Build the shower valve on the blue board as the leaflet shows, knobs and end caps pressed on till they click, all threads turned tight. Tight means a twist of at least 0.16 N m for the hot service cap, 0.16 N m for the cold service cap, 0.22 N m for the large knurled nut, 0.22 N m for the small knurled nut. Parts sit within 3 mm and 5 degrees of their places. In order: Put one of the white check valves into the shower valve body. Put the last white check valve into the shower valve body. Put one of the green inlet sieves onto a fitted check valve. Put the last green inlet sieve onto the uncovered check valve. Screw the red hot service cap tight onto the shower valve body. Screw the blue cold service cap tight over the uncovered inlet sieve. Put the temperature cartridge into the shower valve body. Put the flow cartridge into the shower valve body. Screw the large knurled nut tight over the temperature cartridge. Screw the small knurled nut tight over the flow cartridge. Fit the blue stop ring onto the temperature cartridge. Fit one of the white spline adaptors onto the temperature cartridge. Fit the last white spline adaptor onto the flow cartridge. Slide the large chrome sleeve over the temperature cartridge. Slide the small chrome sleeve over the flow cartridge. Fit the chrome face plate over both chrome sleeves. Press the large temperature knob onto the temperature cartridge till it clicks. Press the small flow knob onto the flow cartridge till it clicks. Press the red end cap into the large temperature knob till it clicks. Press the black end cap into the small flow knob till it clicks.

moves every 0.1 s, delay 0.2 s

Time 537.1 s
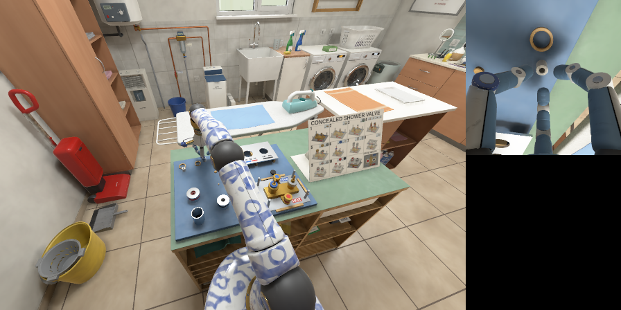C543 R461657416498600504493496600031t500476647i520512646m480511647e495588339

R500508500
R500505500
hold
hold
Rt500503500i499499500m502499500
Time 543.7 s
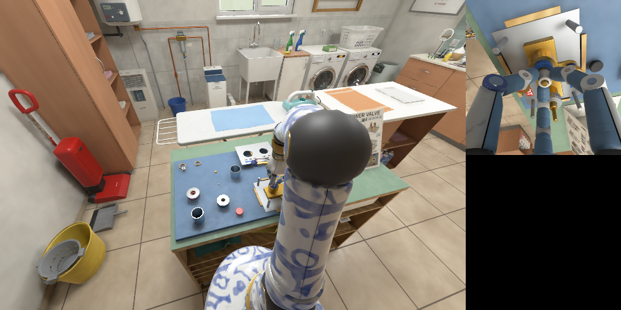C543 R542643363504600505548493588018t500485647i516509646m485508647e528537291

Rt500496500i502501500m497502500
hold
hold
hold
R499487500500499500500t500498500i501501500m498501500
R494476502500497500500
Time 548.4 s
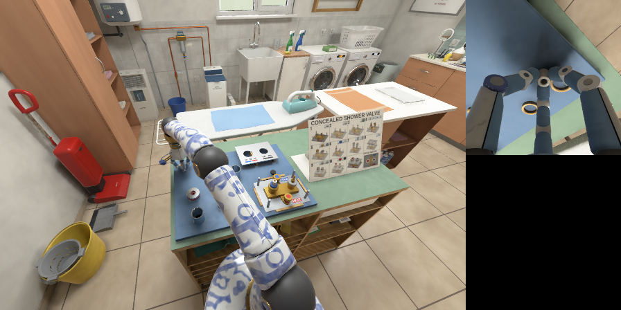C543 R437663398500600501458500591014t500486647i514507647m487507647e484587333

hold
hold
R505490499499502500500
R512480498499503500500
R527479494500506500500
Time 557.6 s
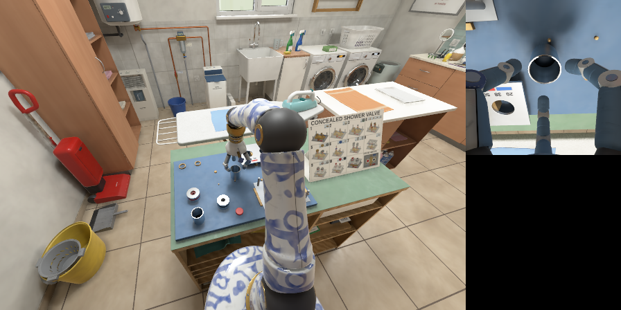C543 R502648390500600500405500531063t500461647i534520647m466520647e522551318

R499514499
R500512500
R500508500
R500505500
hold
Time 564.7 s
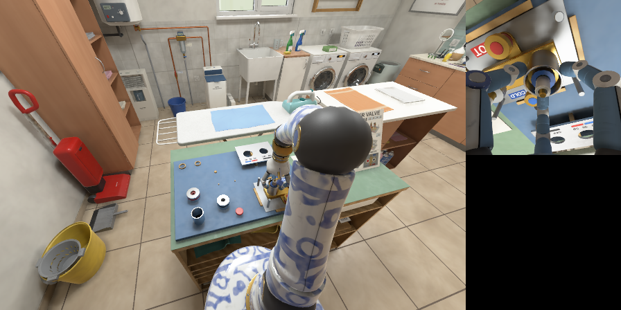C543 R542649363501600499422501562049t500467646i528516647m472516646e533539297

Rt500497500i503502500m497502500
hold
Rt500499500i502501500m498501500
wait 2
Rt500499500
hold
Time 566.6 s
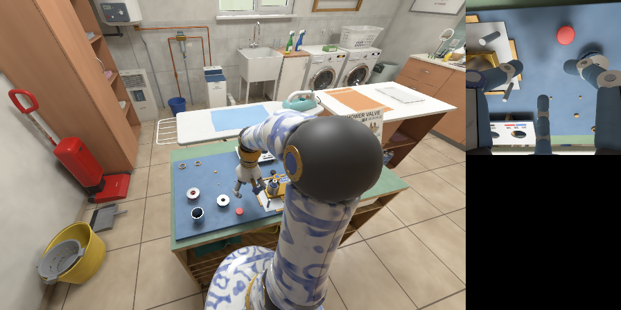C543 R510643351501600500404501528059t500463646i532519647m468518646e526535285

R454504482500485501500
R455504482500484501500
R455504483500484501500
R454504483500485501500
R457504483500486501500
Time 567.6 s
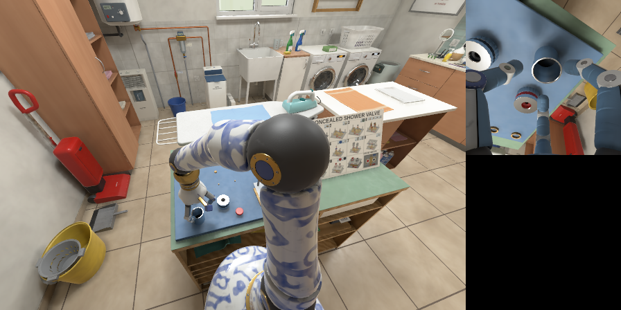C543 R465647333500600500403500477059t500463646i532519647m468518646e516537289

hold
R500506499500499500500
R500513499
R500515499
R501513499
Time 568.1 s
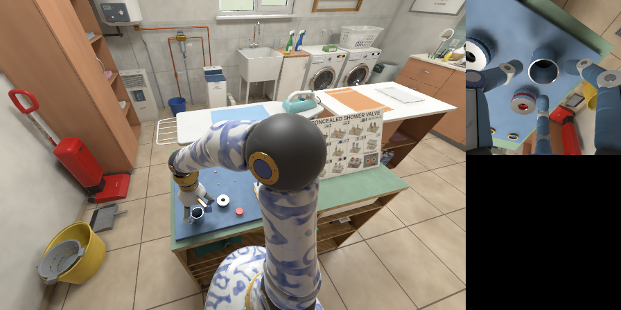C543 R465650333500600500403500476059t500463646i532519647m468518646e515538290

R501509500
R500505500
R500502500
hold
hold
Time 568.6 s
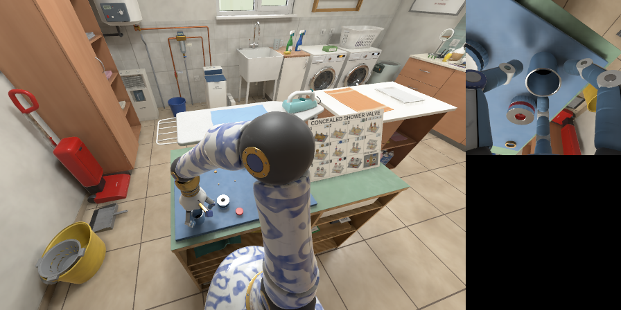C543 R465655332500600500403500476059t500463646i532519647m468518646e513539294

Rt500505500i495497500m504498500
Rt500510500i490494500m509495500
Rt500511500i490494500m510495500
Rt500502500i499499499m501500500
R500500500t500502499i495497498m504498498
Rt500505498i491495496m509495497
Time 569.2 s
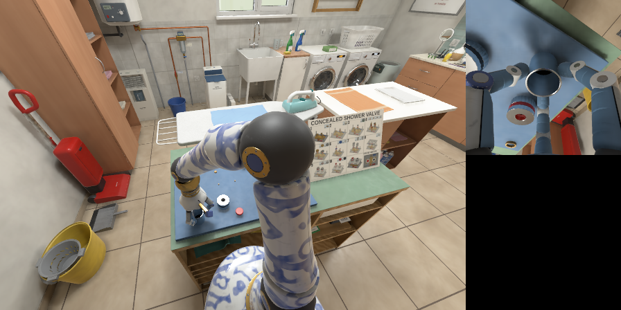C543 R465655332500600500403500476043t500471646i525514646m474515646e513539294

Rt500508497i489494496m511494496
Rt500507498
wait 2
R504489502499502500500
R511478504499504500500
R526476509500508500500
R539479514500513500500
R545481517500515500500
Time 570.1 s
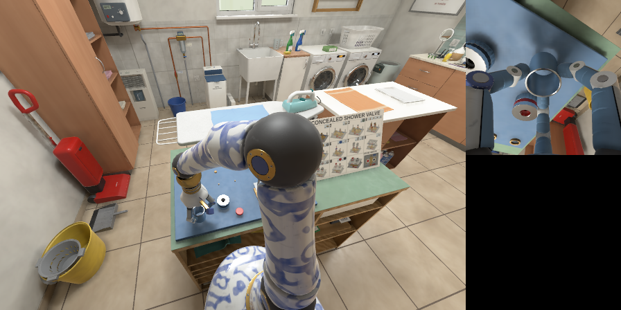C543 R467650333500600499402500479041t500472646i525514646m475514646e516538291

R547483517500514499500
R548484517500514499500
R547485517500515499500
R547484518500515499500
R548484518500515499500
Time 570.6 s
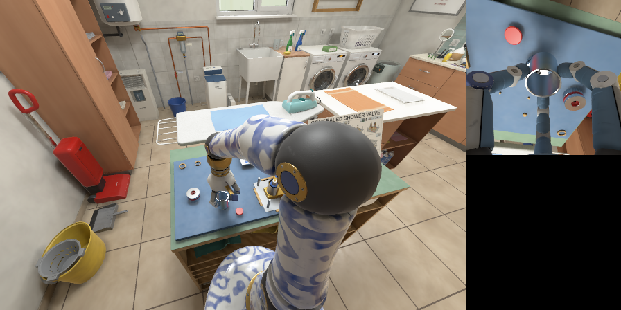C543 R491640342499600500400499505041t500472646i525514646m475514646e523535280

R548484518500515499500
R548485518500514499500
R547485518500514499500
R547484518500515499500
R547484518500515499500
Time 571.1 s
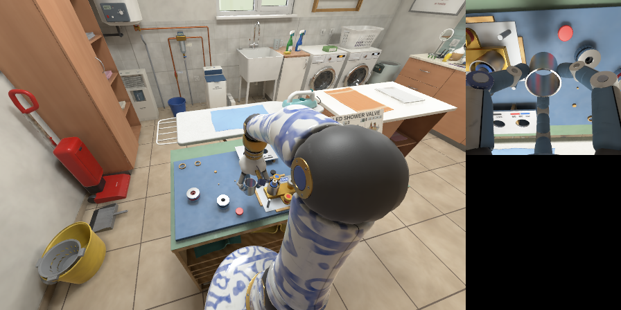C543 R518632352499600500405500533041t500472646i525514646m475514646e527534279

R547485517500514499500
R547485517500514499500
R547486518501514499500
R546492518501514499500
R544500516500514499500
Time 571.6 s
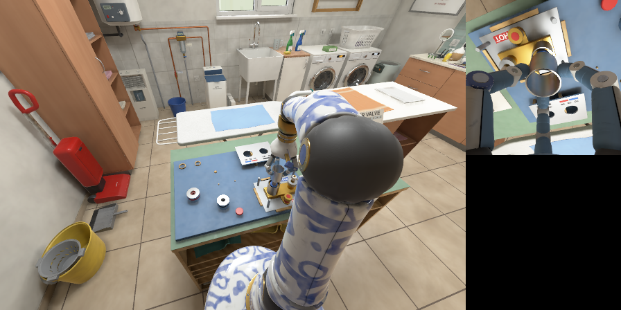C543 R547622363500600499420500560041t500472646i525514646m475514646e532536288

R531511511500512499500
R516518506500508499500
R505513502501504499500
hold
hold
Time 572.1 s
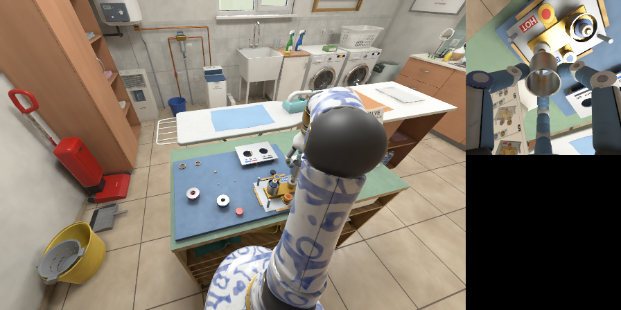C543 R564626369500600499434501575041t500472646i525514646m474514646e536539297

hold
R500503499499500500500
R500507498
R500509499
R499509500
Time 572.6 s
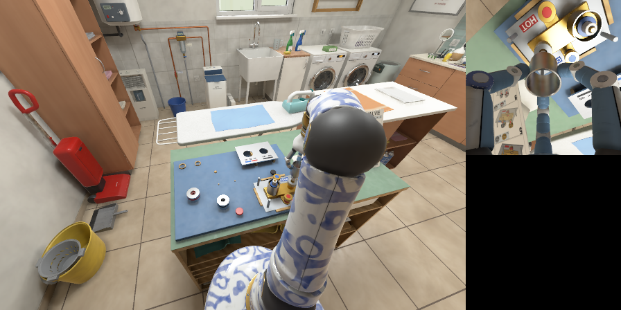C543 R564627369500600499435501576041t500472646i525514646m475514646e537539297

R499511500
R500513500
R500513500
R500512500
R500510500
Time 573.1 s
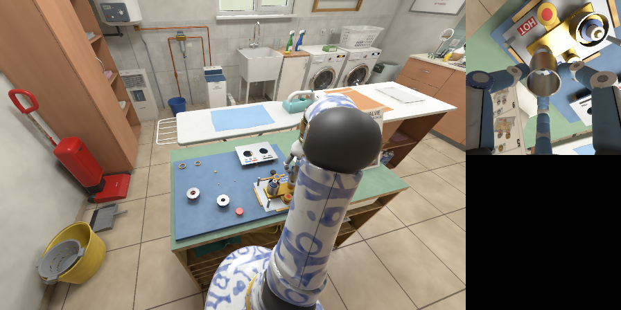C543 R564634369500600499435501576041t500472646i525514646m474514646e537540299

R500506500
R500502500
hold
hold
hold
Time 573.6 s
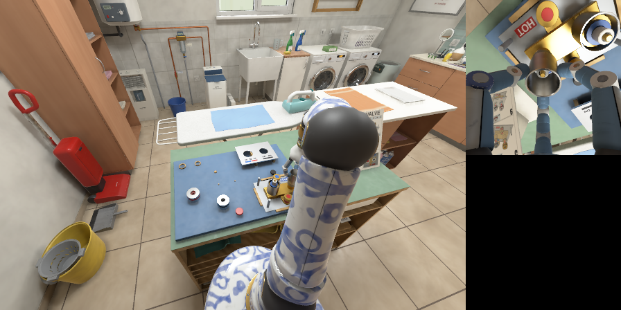C543 R564639369500600499435501576041t500472646i525514646m474514646e538541301

R500501499
R500504499
R500505500
R500505500
R500505500
R500504500
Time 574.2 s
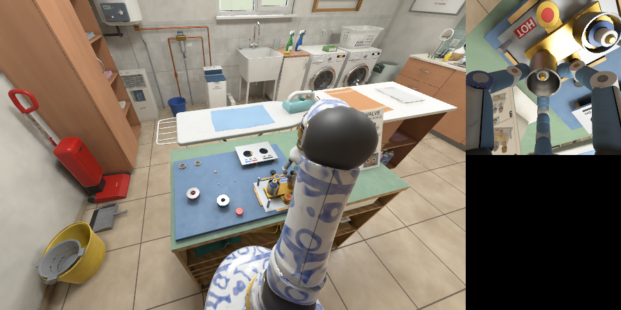C543 R564641369501600499435501576041t500472646i525514646m475514646e538541301

R500504500
R500505500
R500505500
R500504500
R500504500
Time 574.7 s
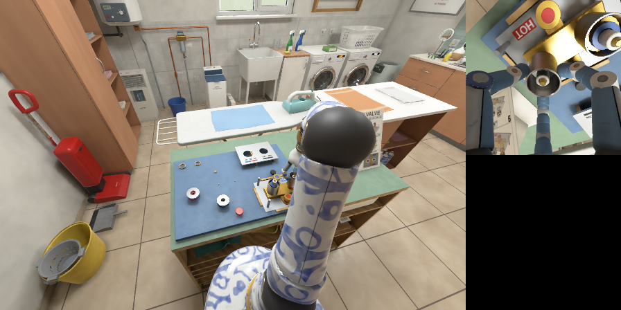C543 R564644369500600499435501576041t500472646i525514646m475514646e538542302

R500504500
R500505500
R500505500
R500504500
R500504500
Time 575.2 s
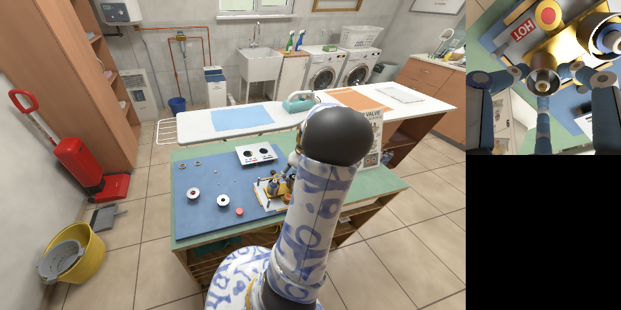C543 R564647369501600499435501576041t500472646i525514646m475514646e538542304

R500505500
R500505500t500505499i492496498m507497498
Rt500502499i497499499m503499499
R500500500t500499500i501500500m499500500
Rt500499500i501501500m499501500
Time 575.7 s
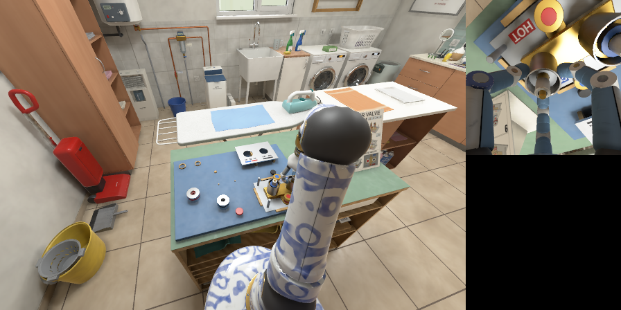C543 R564649369500600499435501576042t500471646i525514646m474514646e539543305

Rt500498500i502501500m498501500
Rt500498500i502501500m498501500
Rt500497500i503502500m497502500
Rt500497500i503502500
Rt500497500
hold
Ri501501500
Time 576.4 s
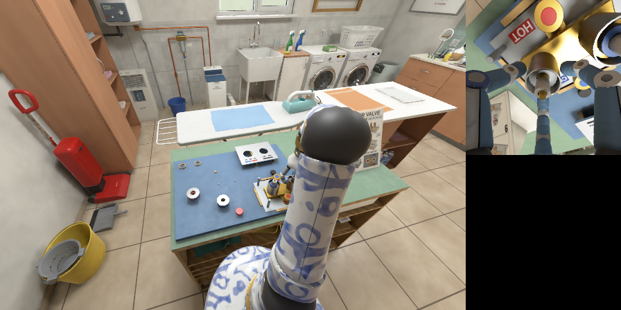C543 R564649369501600499435501576052t500466646i530517646m470517646e539543305

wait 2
R500489500t500494500i505503500m494504500
R500479501500503500500t500488500i510506500m490506500
R498474502500510500500t500484500i514508500m486509500
R496474505500517500500t500482500i516509500m484509500
R491477513500523500500t500482500i516510500m483510500
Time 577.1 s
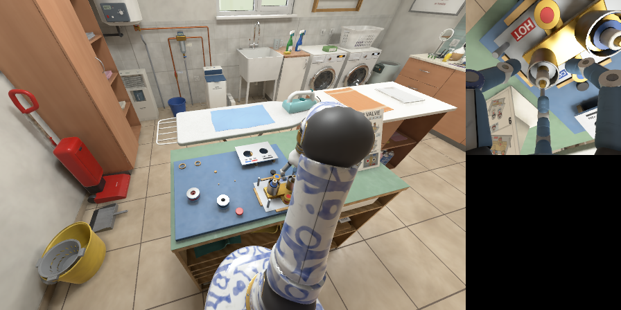C543 R564643369501600499438501579069t500457646i536521646m464521646e538542303

R485482521500527499500t500482500i516510500m483509500
R481494526500528499500t500484500i516510500m484509500
R478504529500528500500t500482500i516509500m484509500
R479510529500527500500t500483498i516509497m484509497
R479513529501528500500t500483495i516509494m485509494
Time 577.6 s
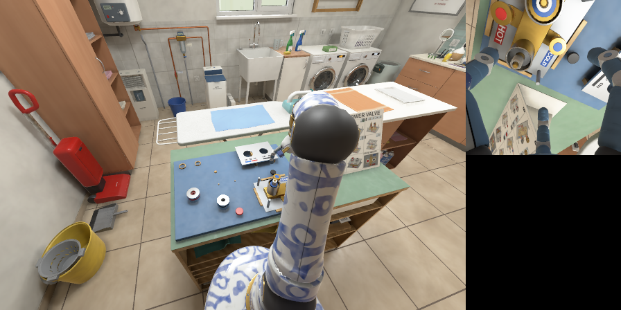C543 R556635379501600499481501598125t500430647i561535647m439535647e534543305

R479514529501528500500t500483491i515509490m485509490
R479513528501527500500t500486491i515508490m486509490
R479513529501528500500t500490492i510506492m490506492
R479513528501528499500t500493495
R479514528502528499500t500497497
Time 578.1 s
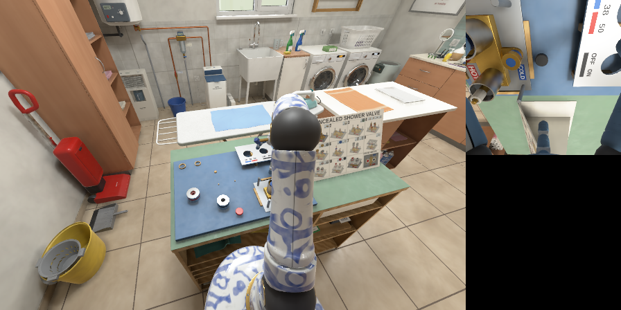C543 R544642395500600498535502594142t500404637i584548637m416549637e529551319

R479514528502528500500
R480513528501527500500
R480513528501528500500
R479513528501528500500
R481513527501526500500
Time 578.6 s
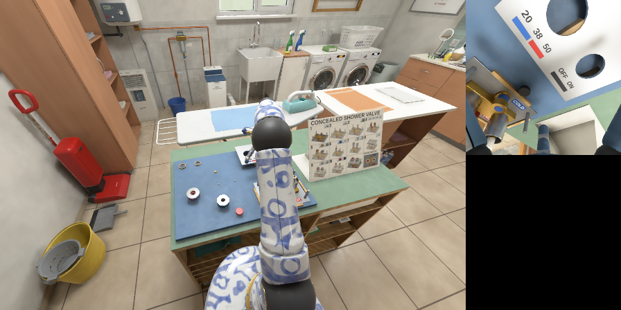C543 R532649411500600498578501562142t500399633i587551634m413550634e522564332

R485511522502521500500
R489508516502515500500
R494503508501508500500
hold
hold
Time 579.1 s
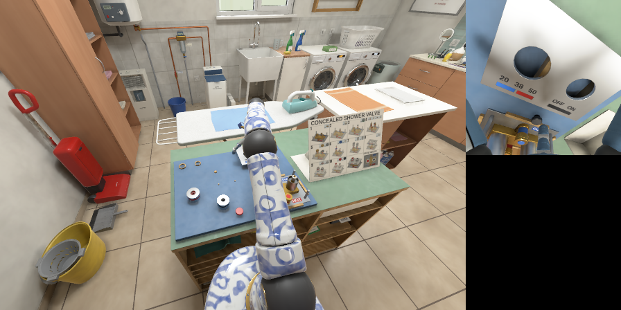C543 R524655423500600499596500527142t500399633i588551634m413550634e518580342

hold
R500500500
hold
R500503500
R501509501
R501513501
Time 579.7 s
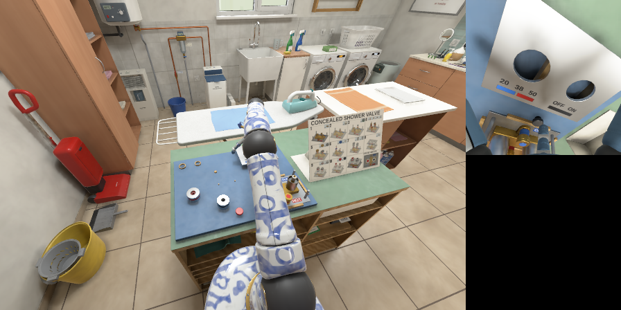C543 R524655423500600500597500526142t500399633i588551634m413550634e518581343

R500515500
R500513500
R500509500
R500505500
hold
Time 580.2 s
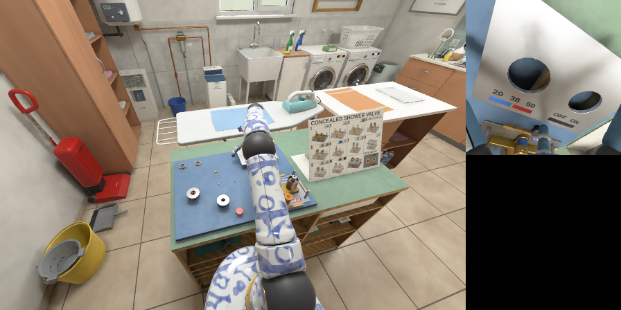C543 R524662423500600500597500526142t500399633i588551634m413550634e518583344

hold
Rt500501501i498498501m503498502
Rt500506506i493496506m507496507
Rt500510508i490494508m510494509
Rt500511508i490494508m510494508
R500500500t500512508i489494508m501499501
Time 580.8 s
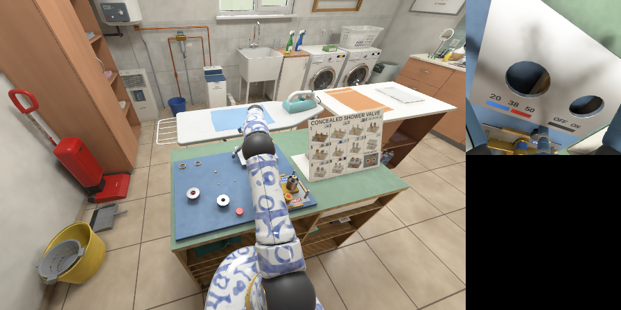C543 R524663423500600500597500526142t500401635i585549636m415549636e518583344

Rt500499499i498499501m505497502
Rt500501499i492496503m511495505
Rt500504500i486493505m518491508
Rt500510503i481490507m522489509
Rt500508503i482492507
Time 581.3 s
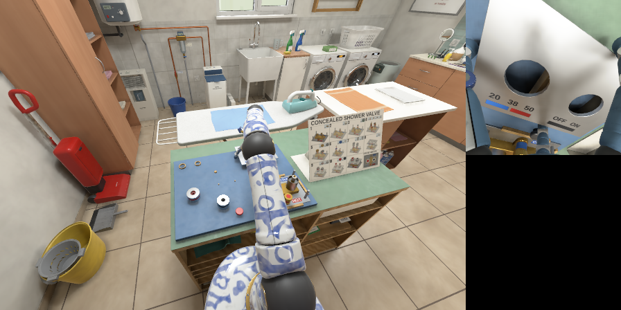C543 R524663423500600500597500526142t500411642i580545641m419545640e518583344

Ri482493507
hold
Ri482494507
Rm521492508
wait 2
R500489499
R500476498i481494507
R503466493
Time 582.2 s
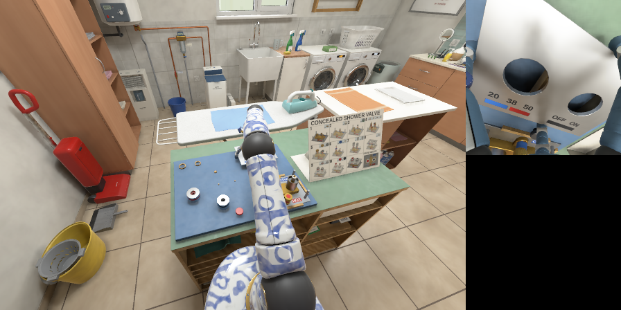C543 R524662423500600499597500526142t500416644i579542641m421542642e518584344

R506461487i481495507m520493507
R508464479
R511469473
R513475468
R515480464
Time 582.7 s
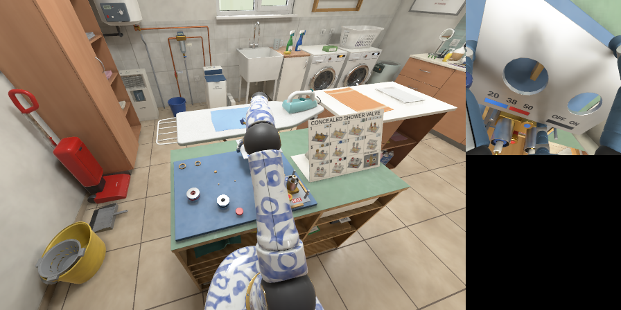C543 R527644416500600500597500526142t500416644i579542641m422542642e518571337

R515483463
R515484462499501500500m520494507
R515485462
R515485462
R515484463
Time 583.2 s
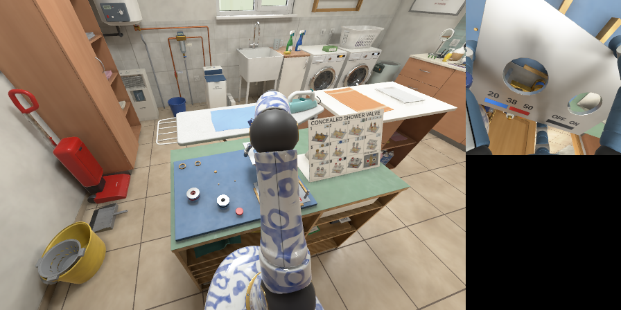C543 R535634396500600500597500525142t500416644i579542641m422542642e519553320

R515485463
R516488462
R515493463i480495507
R514505466
R512519472
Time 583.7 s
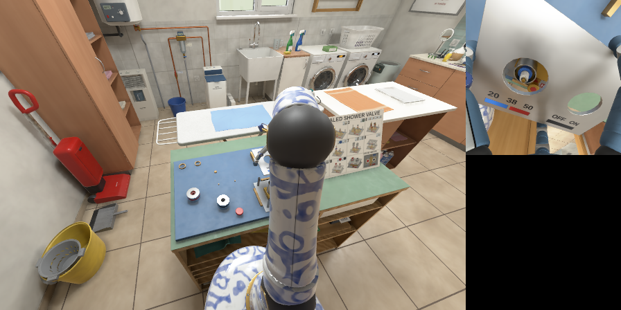C543 R543627375500600501597500525142t500416644i579542641m422542642e524541301

R508531482
R503537491i480496507
R501534497
R501526499m520495507
R500514499i480495507
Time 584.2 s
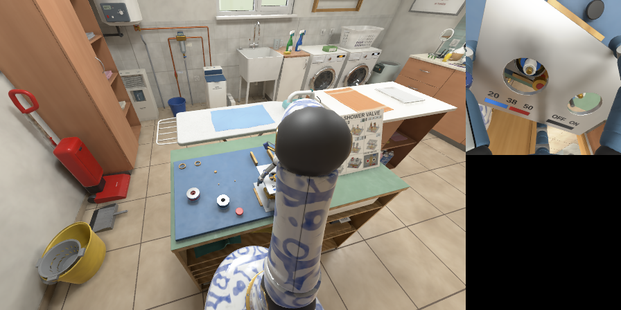C543 R548644364500600499597500525142t500416644i579542641m422542642e525539298

hold
R500499500
hold
hold
hold
R500500501498500499500
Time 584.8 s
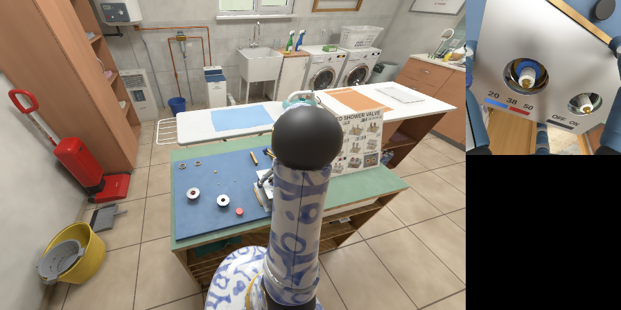C543 R548647364500600499597500525142t500416644i579542641m422542642e525540300

R499501502496500498500m521495507
R499502502495500498500
R500502501
R501502499
R502501499
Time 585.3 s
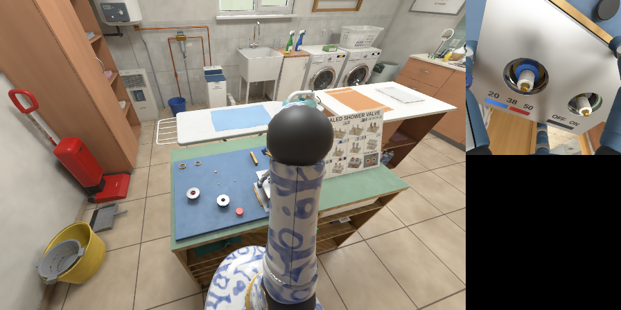C543 R547648365502600494597499525142t500416644i579542641m422542642e524542303

R502501499
R501501499i479496507
R500501499
R500502500501500500500t501505502
R500503500502500500500t501505502m521495507
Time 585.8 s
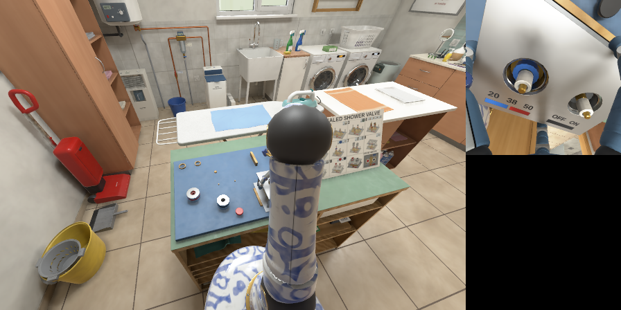C543 R548649365502600494597499525142t500416644i579542641m422542642e524542304

R500503500502500500500
R500504500502500500500
R500504500502500500500
R500504500502500500500
R500504500
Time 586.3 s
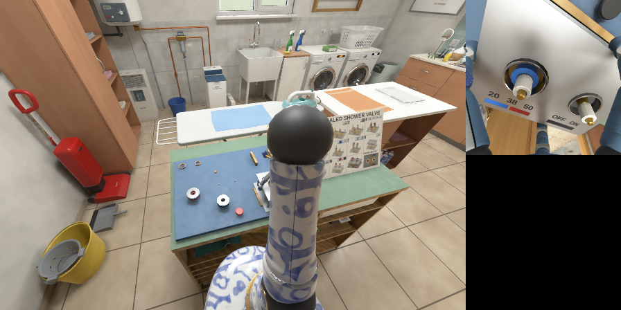C543 R548652365502600497597499525142t500416644i578542641m421543642e524542304

R500503500t500502501i490497505m510498505
Rt500501500i500500501m500500501
R500500500t500499499i501501499m499500499
Rt500498499i501501499m500500499
R500500500t500497498i501501498m499501498
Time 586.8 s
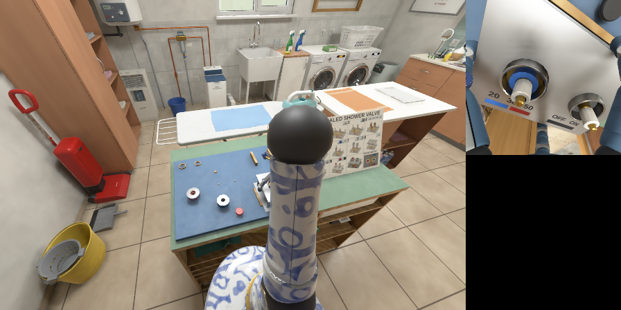C543 R548653365502600499597499525142t500415644i580543641m419544641e524542304

Rt500497498i502501498
Rt500490494i507506494m494505494
Rt500490494i506506495m495505495
Rt500491496i503504497m497504497
Rt500496498
Rt500498499m500501500
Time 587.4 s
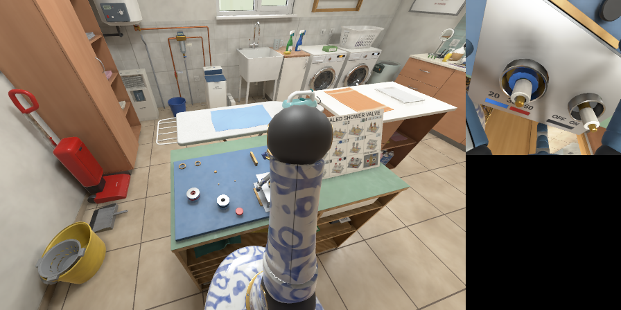C543 R548654365502600498597499525142t500406638i586548636m415547636e524542304

hold
Ri500501500
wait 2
R500488500
R498477500500499501500t500502502i497499502m502499502
R485475499500494501500t500508506i493496506m507496506
R471479498500489500500t500512508i490494508m510495508
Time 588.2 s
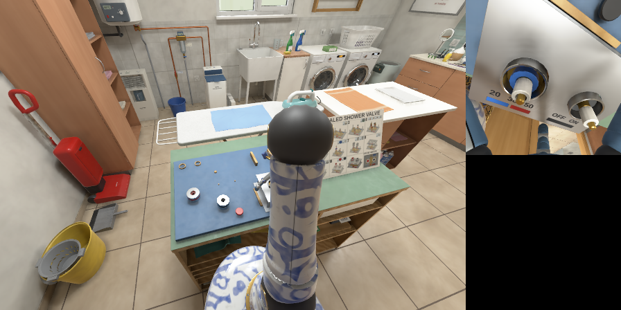C543 R548651365502600498597499525142t500401636i586550635m414549635e524541303

R462488497500488500500t500512508i490494508m511494508
R457497497499488501500t500510506i490494507m511494507
R456502497499488501500t500508503i490494504m511494504
R454504497500487500500t500507501i489494502m510494502
R455504497500487501500t500506501i491494501m510494501
